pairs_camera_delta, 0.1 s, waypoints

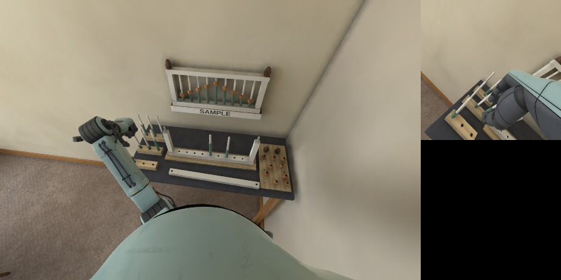R -379 -1 802, 0 56 83, -4 -83 56, 15, tips 20 32 149, 20 80 150, 8 53 89, -13 48 79. Base. Head -9 53. Camera 1687, 0 -61 -79

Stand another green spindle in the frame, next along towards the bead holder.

position x=-49 y=+3 z=+18 rotation rx=+0.2 ry=-0.6 rz=+0.2 grip=+1 thumb thumb_x=+0 thumb_y=+0 thumb_z=+0 index index_x=+1 index_y=-1 index_z=+0 middle middle_x=+0 middle_y=+0 middle_z=+0 ring ring_x=+0 ring_y=+0 ring_z=+0 | base forward=+0 left=+0 turn_left=+0.0 | head pan=+0.1 tilt=+0.0
